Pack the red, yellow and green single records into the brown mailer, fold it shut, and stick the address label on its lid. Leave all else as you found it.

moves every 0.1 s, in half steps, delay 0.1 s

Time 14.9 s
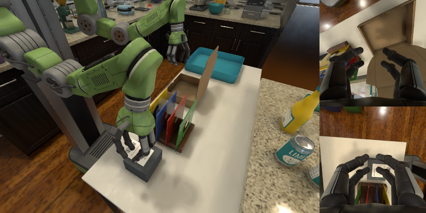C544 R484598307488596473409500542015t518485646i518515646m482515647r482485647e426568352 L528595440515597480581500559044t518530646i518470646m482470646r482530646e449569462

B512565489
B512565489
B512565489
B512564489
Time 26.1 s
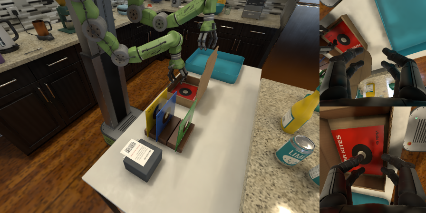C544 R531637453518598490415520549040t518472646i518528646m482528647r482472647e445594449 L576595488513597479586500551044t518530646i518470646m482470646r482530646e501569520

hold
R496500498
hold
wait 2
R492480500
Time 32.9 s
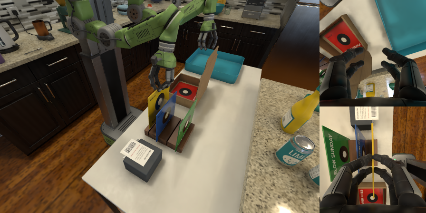C544 R502595381486596474413501550000t518494646i518508646m482508646r482493646e445560430 L576595488513597479586500551044t518530646i518470646m482470646r482530646e501569520

R553480591498500494500
R555490591498500494500
R555500591496500492500
R559502591497500490500
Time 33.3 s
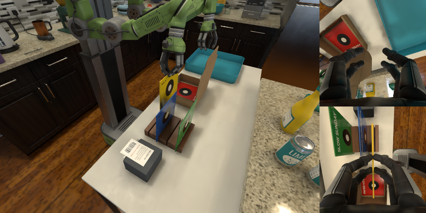C544 R513590400490595472413506550000t518494646i518508646m482508646r482493646e449557436 L576595488513597479586500551044t518530646i518470646m482470646r482530646e501569520

R559504589495500490500e532502532 Le502502500
R561506585493500488500e532498534
R566508584493500484500e530502536
R568510582493500482500 Le500494500
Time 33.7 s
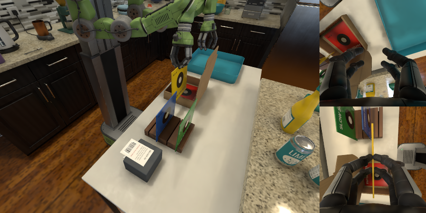C544 R527591419496594467414514549000t518494646i518508646m482508646r482493646e456557443 L576596488513597479586500551044t518530646i518470646m482470646r482530646e501570520

R570512580491498479500
R570514578491498479500
R559512565493500482500
R542510546495500486500
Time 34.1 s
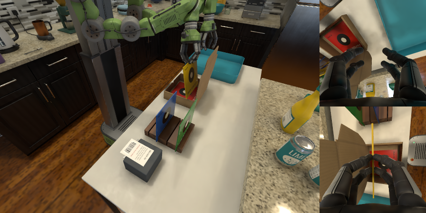C544 R542594436508592461417528548000t518494646i518508646m482508646r482493646e464560451 L576595488513597479586500551044t518530646i518470646m482470646r482530646e501569520

R523506527496498492500
R508502508
hold
R496500496500500498500
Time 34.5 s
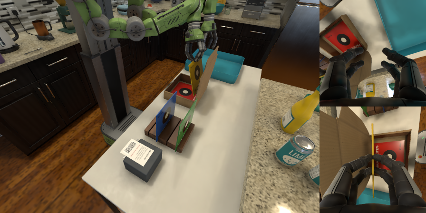C544 R549595444514590458418534546000t518494646i518508646m482508646r482493646e468561455 L576596488513597479586500551044t518530646i518470646m482470646r482530646e501569520

hold
hold
hold
hold
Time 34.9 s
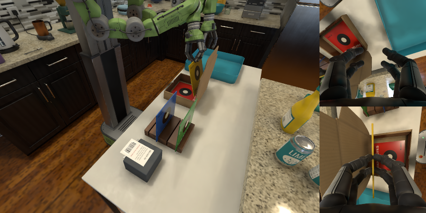C544 R549596443514590458418535546000t518494646i518508646m482508646r482493646e467561455 L576595488513597479586500551044t518530646i518470646m482470646r482530646e501569520

R494496498
hold
hold
hold
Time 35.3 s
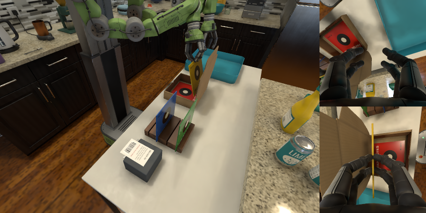C544 R549595443514590458418535546000t518494646i518508646m482508646r482493646e467562455 L576595488513597479586500551044t518530646i518470646m482470646r482530646e501569520

hold
R500506500
R500514498502500500500
R502528494502500498500
R506540492504500498500
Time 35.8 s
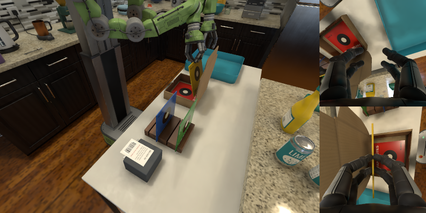C544 R549597443514590458418534547000t518494646i518508646m482508646r482493646e467562455 L576595488513597479586500551044t518530646i518470646m482470646r482530646e501569520

R506548492504500498500
R508546492
R504538494502498498500
R502526496
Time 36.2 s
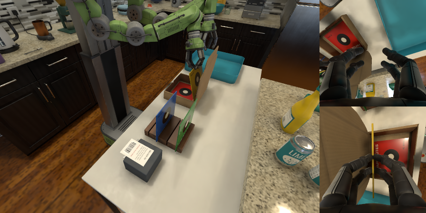C544 R551607442515591460419534547000t518494646i518508646m482508646r482493646e468567454 L576595488513597479586500551044t518530646i518470646m482470646r482530646e501569520

R500514498
R498508500t500512494i500482491m500482492r500517491
R496504500504498496500t500504498i500494497m500494497r500506497
R492504500506498494500t500499500i500501500m500501500r500499500
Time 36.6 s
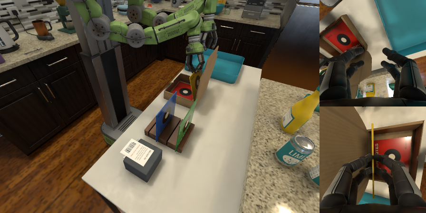C544 R552611441515591461419534547000t518494646i518508646m482508646r482493646e467569453 L576595488513597479586500551044t518530646i518470646m482470646r482530646e501569520

R486504503508498494500t500499500i500501500m500501500r500499500
R480512507508496494500
R473520511508496494500
R467528514508496496500t500498500i500502500m500501500r500498500
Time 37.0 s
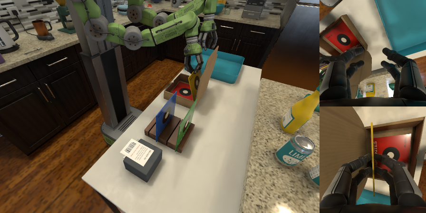C544 R550613442520592467419534547002t518492647i518510646m482510647r482491646e463572452 L576595488513597479586500551044t518530646i518470646m482470646r482530646e501569520

R461536518510496499500t500490500i500509500m500508500r500491500
R459542520510496499500t500495500i500504500m500504500r500496500
R459548520512498501500t500494500i500507500m500507500r500493500
R461552520514498503500t500498500i500502500m500503500r500497500
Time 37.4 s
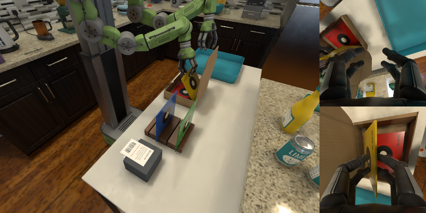C544 R543620446522594473418533547014t518485647i518516646m482514647r482486646e454579451 L576595488513597479586500551044t518530646i518470646m482470646r482530646e501569520

R467554516514498503500t500493500i500507500m500508500r500492500
R473554513514496503500t500497500i500502500m500503500r500497500
R479552509514496503500t500493500i500507500m500507500r500493500
R484544505512498503500t500492500i500508500m500508500r500492500
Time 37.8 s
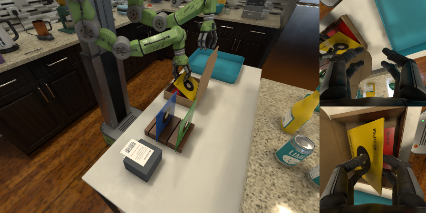C544 R536632450521596483417526548025t518480647i518521647m482520647r482480646e448584450 L576595488513597479586500551044t518530646i518470646m482470646r482530646e501569520

R486534503508500504500m500507500r500492500
R488520503506500504500i500504500
R488506505i500501500
R488494505
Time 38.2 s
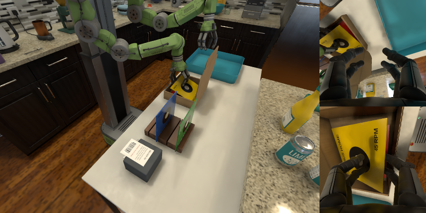C544 R534640452518598489416521549040t518472647i518528647m482528647r482473646e446586449 L576595488513597479586500551044t518530646i518470646m482470646r482530646e501569520

R486484507
R486482507
R490488503
hold
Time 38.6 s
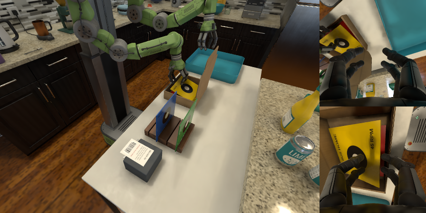C544 R531638453518598490416521549040t518472647i518528647m482528647r482472646e444586449 L576595488513597479586500551044t518530646i518470646m482470646r482530646e501569520

R498498500
R498498500
R496496500
R490480501
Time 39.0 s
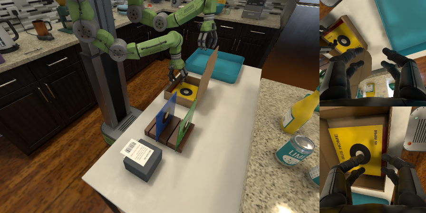C544 R531637453518598490416520549040t518472647i518528647m482528647r482472646e444586449 L576595488513597479586500551044t518530646i518470646m482470646r482530646e501569520

R484460501t500502500i500497500m500497500r500503500
R477432489t500504499i500494499m500494499r500505499
R471412474498500504500t500502500i500498500m500498500r500502500
R475408451496500506500i500499500m500499500
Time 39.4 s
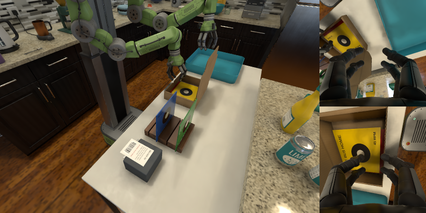C544 R528629453518598490416521549036t518474647i518526646m482526647r482474646e442585448 L576595488513597479586500551044t518530646i518470646m482470646r482530646e501569520

R482420427496500508500t500505499i500493498m500493498r500507499
R489436409495500510500t500502500i500498500m500498500r500501500
R495446400495502512500t500505500i500496500m500496500r500504500
R500456394495502512500t500503501i500498501m500497501r500503501
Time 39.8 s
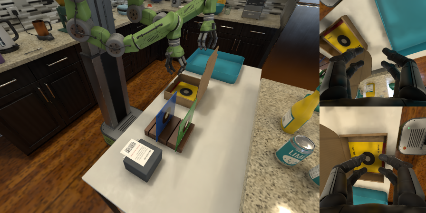C544 R524612439514598487415518549027t518478646i518521645m482521646r482478646e443578445 L576595488513597479586500551044t518530646i518470646m482470646r482530646e501569520

R502460392493500510500t500504501i500497501
R502466392493500510500t500505500i500496500m500496500r500504500
R504468390493502510500t500502499i500498499
R504472390493502510500t500508497i500490496m500489496r500511496
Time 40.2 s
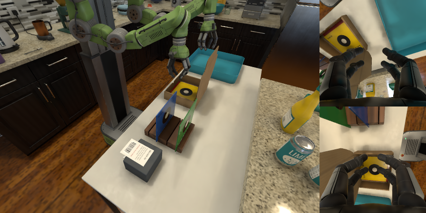C544 R525604416506599484414513549021t518482647i518519647m482518647r482481647e450569438 L576595488513597479586500551044t518530646i518470646m482470646r482530646e501569520

R506476390493502510500t500501500i500499500m500499500r500501500
R508480390493500510500t500506498i500492498m500492497r500508497
R510482390493500510500t500498501i500503502m500504502r500497502
R510484390493500510500t500498501
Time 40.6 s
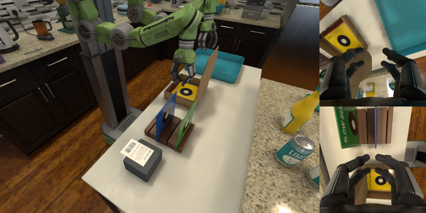C544 R527599393498598481413508549011t518486646i518513645m482513645r482487645e458561429 L576595488513597479586500551044t518530646i518470646m482470646r482530646e501569520

R510488390493500510500i500504502
R510492390493502510500m500502501
R512496394493502510500
R508498418494500508500
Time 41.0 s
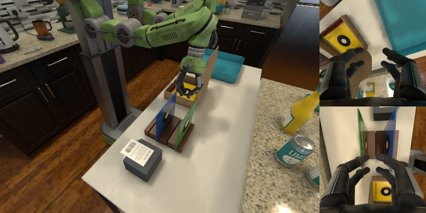C544 R529597369490597478413502550015t518485646i518516646m482515646r482485647e468553417 L576595488513597479586500551044t518530646i518470646m482470646r482530646e501569520

R505500444494500504500
R501500474
hold
hold
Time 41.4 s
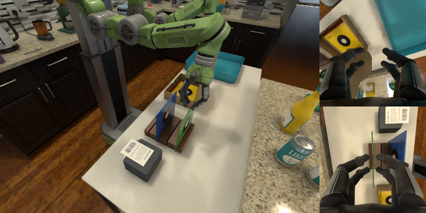C544 R531597355485596475414500550015t518485646i518516647m482516647r482485647e473548410 L576595488513597479586500551044t518530646i518470646m482470646r482530646e501569520

hold
hold
hold
R500500500
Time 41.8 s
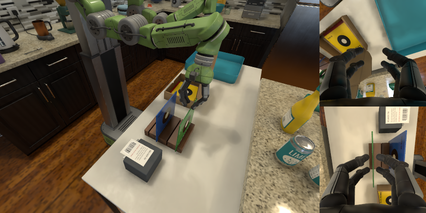C544 R531597356486596474413500550015t518485646i518516647m482516647r482485647e473549410 L576595488513597479586500551044t518530646i518470646m482470646r482530646e501569520

R500500502
hold
hold
hold
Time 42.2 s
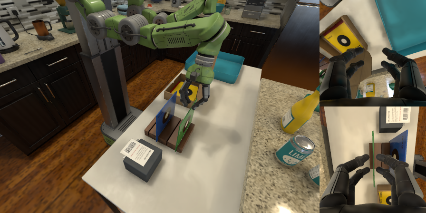C544 R531597356486596474413500550015t518485646i518516647m482516647r482485647e473549410 L576595488513597479586500551044t518530646i518470646m482470646r482530646e501569520

R496508500
R494518500
R494534500500500502500
R494544502
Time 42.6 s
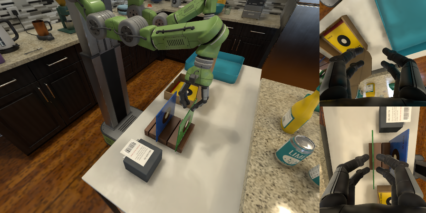C544 R531600356486596474413500550015t518485646i518516647m482516647r482485647e473550410 L576595488513597479586500551044t518530646i518470646m482470646r482530646e501569520

R496546502
R496540502
R496528502
R496518502
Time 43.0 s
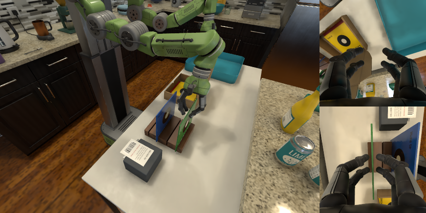C544 R530609356485595474413500550015t518485646i518516647m482516647r482485647e473554411 L576595488513597479586500551044t518530646i518470646m482470646r482530646e501569520

hold
R498502500
hold
Rt500505500i500495500m500495500r500505500
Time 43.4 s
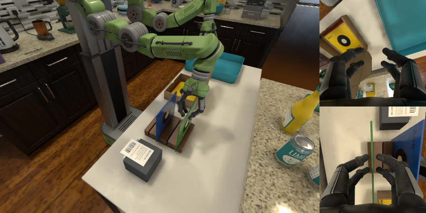C544 R530611356485595474413500550015t518485646i518516647m482516647r482485647e473556411 L576595488513597479586500551044t518530646i518470646m482470646r482530646e501569520

hold
Rt500505500i500495500m500495500r500505500
Rt500505500i500495500m500494500r500505500
R496498502t500505500i500495500m500495500r500505500
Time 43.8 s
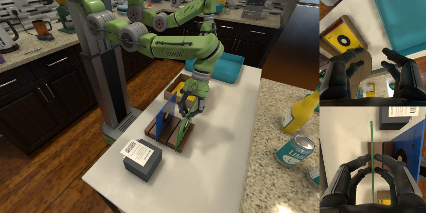C544 R530611356485595474413500550005t518490646i518511647m482511647r482489647e473556411 L576595488513597479586500551044t518530646i518470646m482470646r482530646e501569520

Rt500505500i500495500m500494500r500505500
Rt500503499i500495498m500495498r500504498
Rt500509495i500486493m500486493r500513493
Rt500515492i500478488m500477487r500521488
Rt500517490i500476486m500476485r500524486
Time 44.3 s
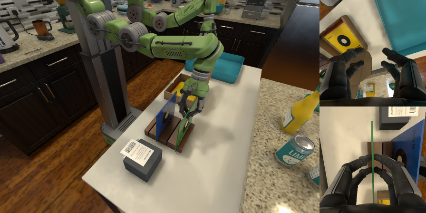C544 R530611356485595474413500550000t518492647i518508647m482508647r482492647e472556411 L576595488513597479586500551044t518530646i518470646m482470646r482530646e501569520

Rt500516491m500476486r500523487
Ri500477487m500477487
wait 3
R496496502
hold
hold
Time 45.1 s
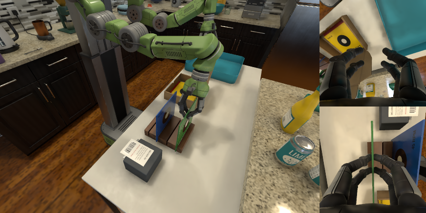C544 R530611356485595474413500550000t518493646i518507646m482507646r482493646e472556411 L576595488513597479586500551044t518530646i518470646m482470646r482530646e501569520

hold
R498486502
R498472502
R498450508
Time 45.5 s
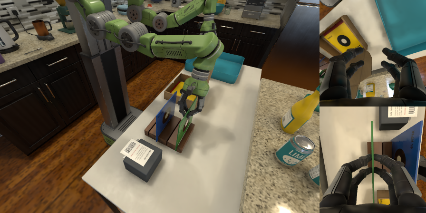C544 R530609356485595474413500550000t518493646i518507646m482507646r482493646e472555411 L576595488513597479586500551044t518530646i518470646m482470646r482530646e501569520

R499434520e504462506 Le504502498
R500428544
R500434568
R497454590500500500500
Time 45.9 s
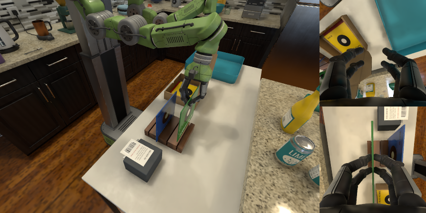C544 R530596362486595474413500550000t518493646i518507646m482507646r482493646e472550413 L576595488513597479586500551044t518530646i518470646m482470646r482530646e501569520

R497468598500500498500
R496484602498500496500
R500492604496500492500
R504498604495500490500
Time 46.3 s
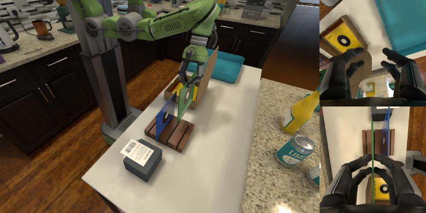C544 R531590382489595472413504549000t518493646i518507646m482507646r482493646e468550424 L576595488513597479586500551044t518530646i518470646m482470646r482530646e501569520

R510502605495500490500
R516506603495500488500
R521508601495500486500
R525508597493500486500
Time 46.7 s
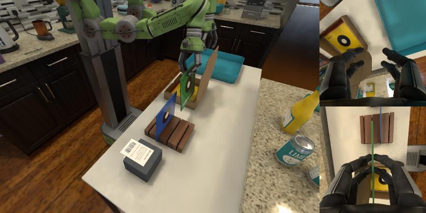C544 R534591404498595468414514549000t518493646i518507646m482507646r482493646e463555435 L576595488513597479586500551044t518530646i518470646m482470646r482530646e501569520

R531508598493502488500
R535508596493500488500
R537508592495500486500
R537512590495500486500
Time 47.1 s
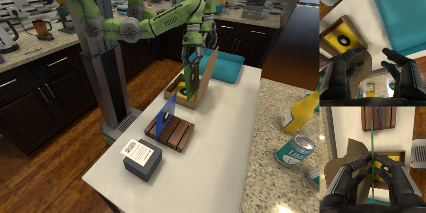C544 R541593425506592462416525548000t518493646i518507646m482507646r482493646e464560445 L576595488513597479586500551044t518530646i518470646m482470646r482530646e501569520

R537512586495500488500
R528512566496498492500
R518508543498498494500
R507504518
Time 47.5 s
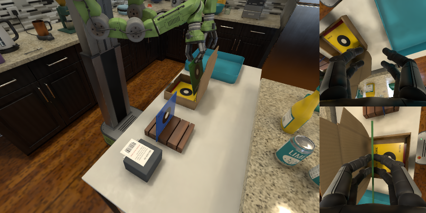C544 R549596441513590459418533547000t518493646i518507646m482507646r482493646e468562453 L576595488513597479586500551044t518530646i518470646m482470646r482530646e501569520

R500498504
hold
R494498498500500498500
hold
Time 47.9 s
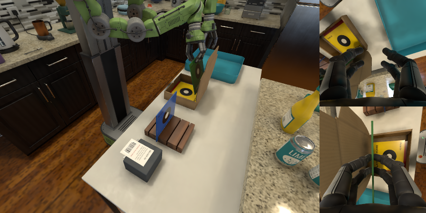C544 R550596442514590459418534547000t518493646i518507646m482507646r482493646e468562455 L576595488513597479586500551044t518530646i518470646m482470646r482530646e501569520

hold
hold
R498498500
R498504498
R500516496502500498500
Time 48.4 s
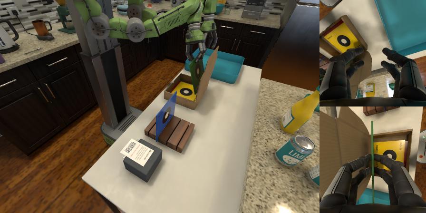C544 R550596442514590459418534547000t518493646i518507646m482507646r482493646e468562455 L576595488513597479586500551044t518530646i518470646m482470646r482530646e501569520

R502532494506498496500
R506552492508496496500
R509556490506496496500
R506548492504498496500
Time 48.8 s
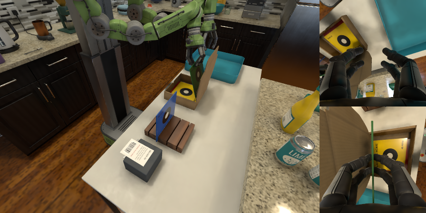C544 R551603441516591462418534547000t518493646i518507646m482507646r482493646e467566453 L576595488513597479586500551044t518530646i518470646m482470646r482530646e501569520

R504532496
R500520498
R498510498502498498500t500508496i500488494m500488494r500512495
R494504498504498496500t500499500i500499500m500499500r500501500
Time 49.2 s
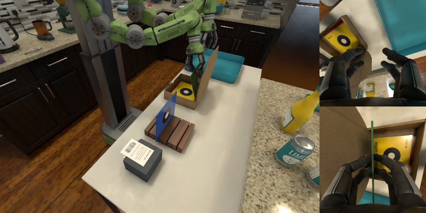C544 R553611441517592464418534547000t518493646i518507646m482507646r482493646e467570452 L576595488513597479586500551044t518530646i518470646m482470646r482530646e501569520

R490502501506498496500i500501500m500501500r500499500
R484504505508498496500t500499500i500502500m500501500r500498500
R473512511508496496500i500500499m500499499r500500499
R465518514508496494500i500500499m500500499r500500499
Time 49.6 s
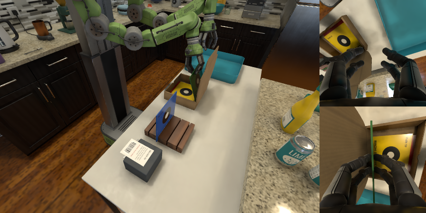C544 R552613441520593468418534547002t518491646i518509647m482509647r482491647e464572451 L576595488513597479586500551044t518530646i518470646m482470646r482530646e501569520

R459526520508498496500t500495500i500505500m500505500r500496500
R457534522508498498500t500488499i500512500m500512499r500488500
R457544522510496501500t500494500i500506501m500506500r500494501
R459552520512498503500t500493500i500508500m500508500r500492500
